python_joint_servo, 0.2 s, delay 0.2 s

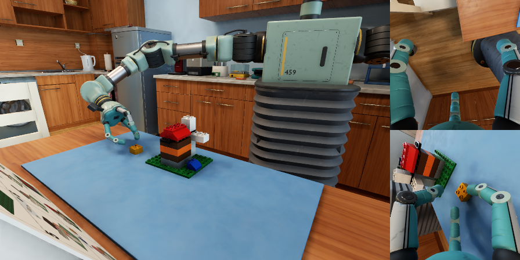R joints 83 82 -119 59 -42 97 -151, 382 -527 813, 27 80 -53, -17 -50 -85, 46, tips 0 -31 146, 27 16 147, -27 15 146. L joints 112 50 -96 95 -118 124 -87, 496 300 1010, 0 0 -100, 0 -100 0, 142, tips 0 82 147, 71 -41 147, -71 -41 147. Torso joints 275. Base. Camera 945 -98 1050, -90 -32 -31, -34 94 0
right.servo_j([1.447, 1.435, -2.079, 1.035, -0.734, 1.693, -2.631])
right.gripper.move(0.046)
right.move_thumb(0.000, -0.031, 0.146)
right.move_index(0.027, 0.016, 0.147)
right.move_middle(-0.027, 0.015, 0.146)
left.servo_j([1.956, 0.868, -1.676, 1.656, -2.057, 2.157, -1.524])
left.gripper.move(0.142)
left.move_thumb(0.000, 0.082, 0.147)
left.move_index(0.071, -0.041, 0.147)
left.move_middle(-0.071, -0.041, 0.147)
torso.move(0.275)
base.move(0.000, 0.000, 0.000)

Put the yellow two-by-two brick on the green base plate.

right.servo_j([1.391, 1.418, -2.073, 1.097, -0.657, 1.576, -2.607])
right.gripper.move(0.047)
right.move_thumb(0.000, -0.030, 0.146)
right.move_middle(-0.027, 0.016, 0.146)
